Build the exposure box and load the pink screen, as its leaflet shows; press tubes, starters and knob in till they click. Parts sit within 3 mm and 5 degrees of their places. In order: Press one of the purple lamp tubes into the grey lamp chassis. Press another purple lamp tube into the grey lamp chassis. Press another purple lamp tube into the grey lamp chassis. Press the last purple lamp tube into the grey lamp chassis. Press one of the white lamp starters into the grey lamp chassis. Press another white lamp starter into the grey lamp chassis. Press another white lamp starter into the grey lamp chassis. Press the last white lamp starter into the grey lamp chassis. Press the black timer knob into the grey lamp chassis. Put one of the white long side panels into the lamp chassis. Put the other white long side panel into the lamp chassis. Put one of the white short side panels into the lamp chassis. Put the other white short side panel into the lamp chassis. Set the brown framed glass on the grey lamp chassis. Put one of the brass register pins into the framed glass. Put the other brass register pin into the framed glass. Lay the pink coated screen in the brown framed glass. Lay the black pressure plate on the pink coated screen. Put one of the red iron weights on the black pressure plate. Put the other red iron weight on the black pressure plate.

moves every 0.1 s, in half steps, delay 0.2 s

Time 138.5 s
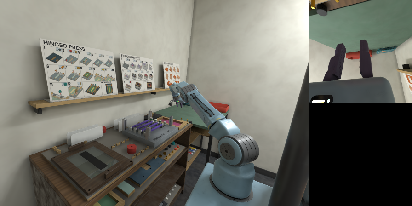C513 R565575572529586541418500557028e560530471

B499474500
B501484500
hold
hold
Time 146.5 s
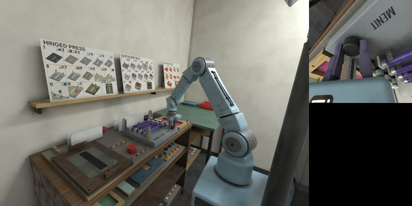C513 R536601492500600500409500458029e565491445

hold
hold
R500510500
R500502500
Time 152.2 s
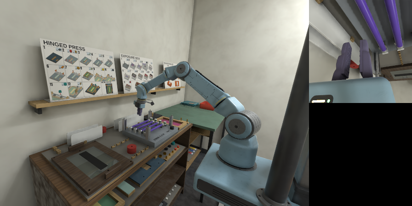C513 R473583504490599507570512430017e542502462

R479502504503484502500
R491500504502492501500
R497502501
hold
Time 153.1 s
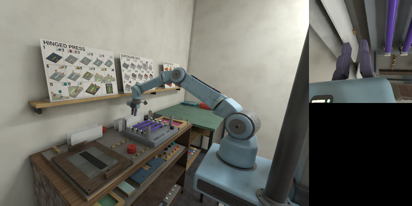C513 R467584505489599507581513443017e538508463

R485524547
R487530543
R490534531
R490536517
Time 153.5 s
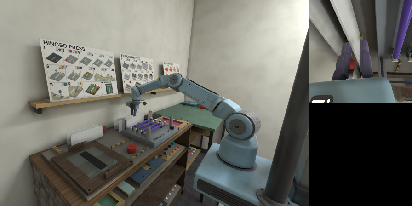C513 R464588514489599507581513443017e534521466

R492536510
R494528506
R493516505
R491506504
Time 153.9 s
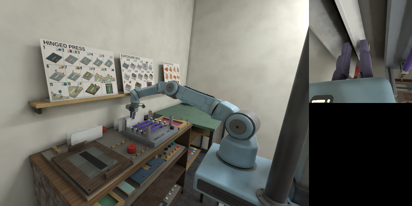C513 R462595517489599507581513443017e532529466

R494502503
R496502503
hold
hold
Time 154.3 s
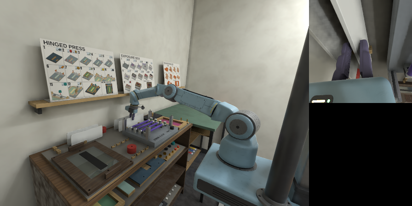C513 R461597518489599507581513443017e530533466

R497502501500500500483
hold
hold
R497502501502500501500
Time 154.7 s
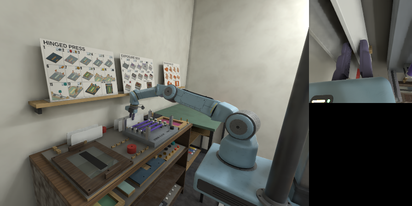C513 R461597518489599507581513443013e530533466

hold
hold
hold
hold
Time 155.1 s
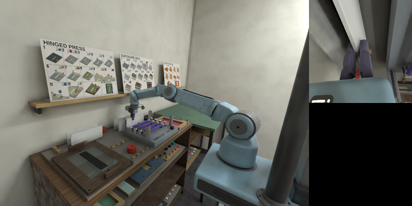C513 R462597518490599506581511443006e530533466

R492492507
R492482507
R491466509
R491452509
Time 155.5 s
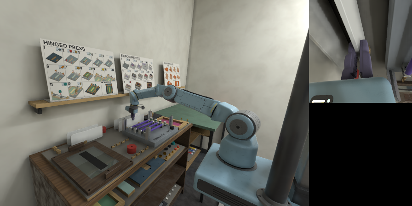C513 R462597517492600505581510443005e529533466

R494452506507500508500
R503456499507500508500
R520464488505500507500
R527472481507500508500
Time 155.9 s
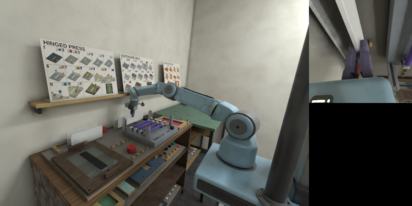C513 R461588518488599508581514443005e532524465

R532470479507500508500
R531456478503500506500
R527440481
R523426483497500496500
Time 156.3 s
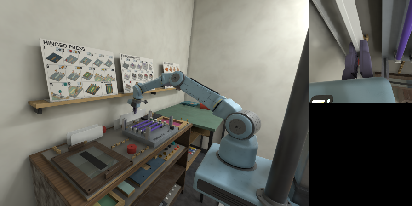C513 R467581514482598513580522444005e542506465

R519428486493500492500
R518440487489500487500
R518452487487500482500
R513476489487500482500
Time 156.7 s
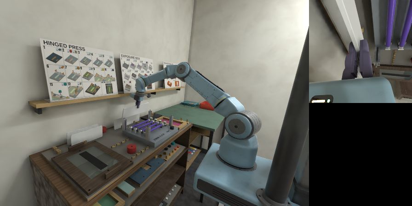C513 R472566510485598510580518443005e545498461

R508496490488500484500
R505502496491500488500
R503500499495500493500
R502502501
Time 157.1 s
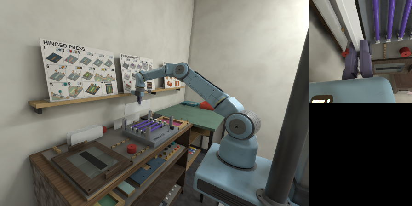C513 R475562508498600501582503442005e541502461

hold
hold
hold
R500506500
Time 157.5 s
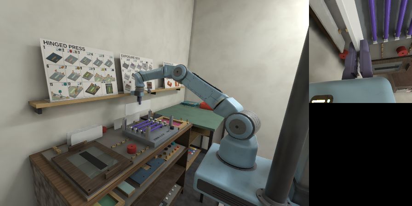C513 R475562508500600500582500442005e540503461

R501514498
R501520498
R500524500502498501500
R500526500
R502524501
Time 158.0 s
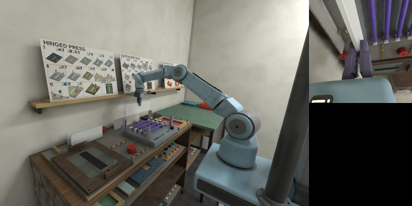C513 R475565508500600500582500442005e541503461

R502524501
R500526500
R500522500
R500512500
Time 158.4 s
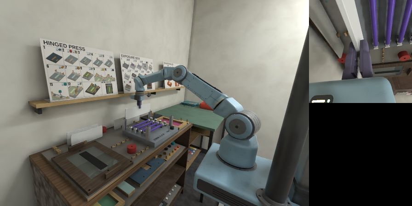C513 R475571508500600501582501443005e541505462

R500504500
hold
hold
R500506500
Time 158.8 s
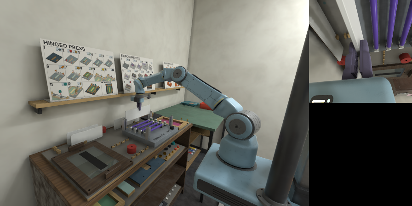C513 R475574508500600501582501443005e540505463

R500516500
R500526500
R500532500
R500536500
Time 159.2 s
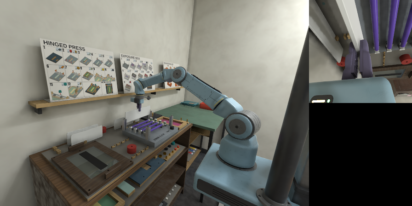C513 R475577508500600501582501443005e540506463

R500536500
R500534500
R500530500
R500520500
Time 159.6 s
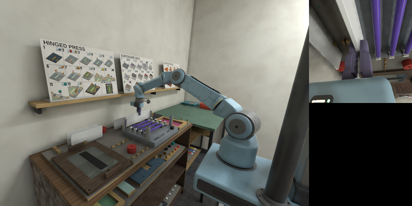C513 R475585508500600501582501443005e539510465

R500512500
hold
hold
R500500500500500500500
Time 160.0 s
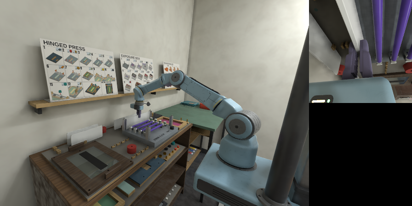C513 R475588508499600500582501443005e539511465

hold
R500500500500500500510
R500500500500500500507
hold
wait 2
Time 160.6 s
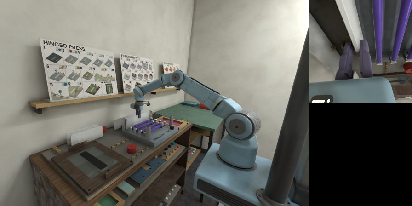C513 R475588508499600500582501443013e539511465

hold
R500494500
R501484498
R501466498
R498454499503500504500
R485456498509500512500e519468495
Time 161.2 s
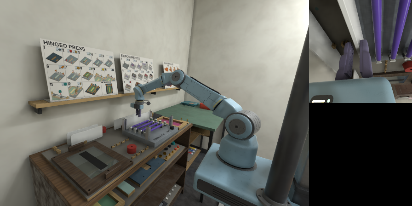C513 R475584508499600500582501443013e540509464

R467470498515500522509e519468495
R445502504522500531500
R432528510524500534500
R443538512518500526500
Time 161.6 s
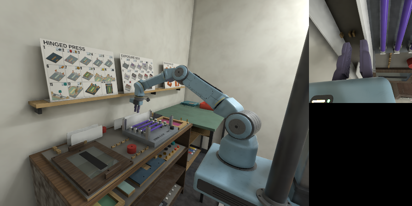C513 R468578508484598511581520444022e542503463

R465530510510500515500
R482518508505500507500
R491510504503500504500
hold
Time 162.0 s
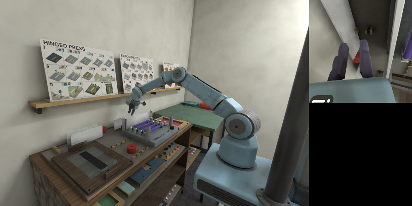C513 R460585510471594520577535447022e540507463

hold
hold
R496504511
R491510525
R486518538
